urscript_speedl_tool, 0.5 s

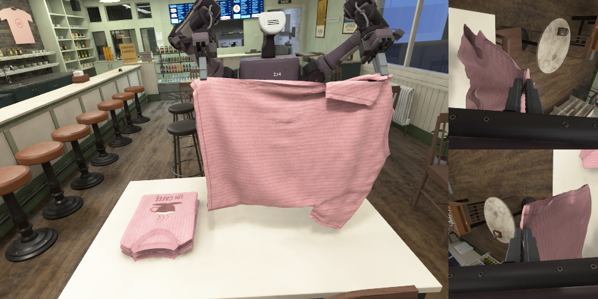R -72 122 801, 0 75 -66, 0 66 75, 2. L 475 148 802, 0 76 -66, 0 -66 -76, 6. Base. Camera 752, -3 42 91, 100 7 0

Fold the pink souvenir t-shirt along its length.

speedl(in_tool([0.001, 0.000, -0.001, 0.00, 0.00, 0.00]), a=5) # right
rq_move(251) # right
speedl(in_tool([0.000, 0.000, 0.000, 0.00, 0.00, 0.00]), a=5) # left
rq_move(245) # left
set_base([0.000, 0.000, 0.000])
